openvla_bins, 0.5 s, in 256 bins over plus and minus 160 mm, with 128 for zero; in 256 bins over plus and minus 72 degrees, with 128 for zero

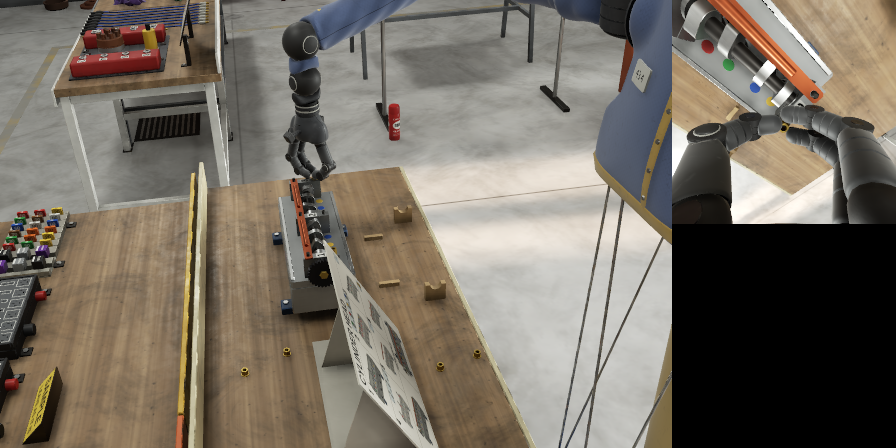R -61 -124 1933, 5 85 53, -74 -33 59, 1, tips 0 -14 159, 15 5 157, -15 14 161. Base. Camera 1081, -5 -85 -52

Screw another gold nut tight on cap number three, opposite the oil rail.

132 129 126 124 61 86 17 128 118 132 128 133 128 128 136 131 128 128 128
